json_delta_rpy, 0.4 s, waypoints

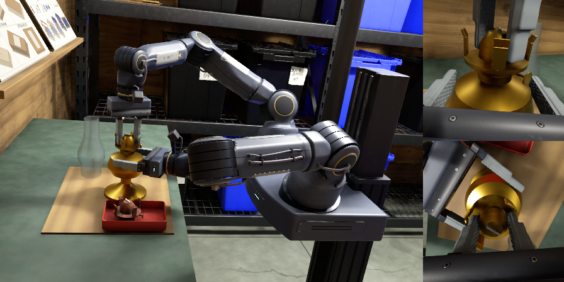R 555 -30 177, 0 0 -100, 94 35 0, 38. L 560 -32 123, 94 -35 -3, -35 -94 0, 99. Camera 526 1060 561, -18 -93 -32, -98 15 11

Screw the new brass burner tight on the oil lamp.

{"right": {"position": {"x": -0.3, "y": -0.7, "z": 0.1}, "rotation": {"roll": 0.0, "pitch": 0.0, "yaw": -51.9}, "grip": 0.25}, "left": {"position": {"x": 0.1, "y": 0.1, "z": -0.6}, "rotation": {"roll": 0.0, "pitch": 0.1, "yaw": 0.0}, "grip": 0.81}}
